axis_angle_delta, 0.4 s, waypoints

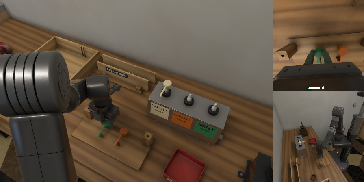R 412 362 49, 0 0 -100, 32 -95 0, 29. Camera 184 -73 805, 44 48 -76, 73 -68 -1

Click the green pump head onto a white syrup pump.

position: 1.9 -1.9 10.3; rotation: 0.81 -0.59 0.05 0.1; gripper: 2.0
